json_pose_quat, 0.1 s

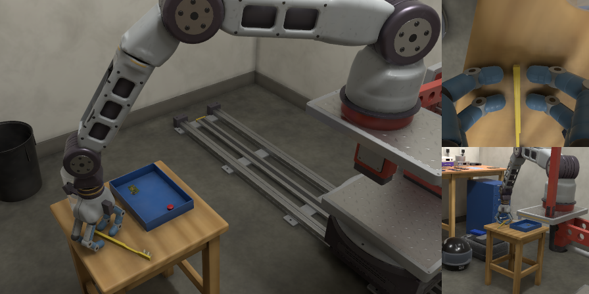R 914 -280 463, 0 0 -100, -91 -40 0, 23, tips 19 -20 131, 18 20 131, -18 20 131, -18 -20 131. Camera 1126 491 1255, -49 -66 -57, -80 59 0
{"arm": {"position": [0.914, -0.280, 0.463], "rotation": [0.000, -0.838, 0.546, 0.000], "gripper": 0.023, "thumb": [0.019, -0.020, 0.131], "index": [0.018, 0.020, 0.131], "middle": [-0.018, 0.020, 0.131], "ring": [-0.018, -0.020, 0.131]}}

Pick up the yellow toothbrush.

{"arm": {"position": [0.914, -0.281, 0.460], "thumb": [0.018, -0.018, 0.131], "index": [0.018, 0.019, 0.131], "middle": [-0.018, 0.019, 0.131], "ring": [-0.018, -0.018, 0.131]}}
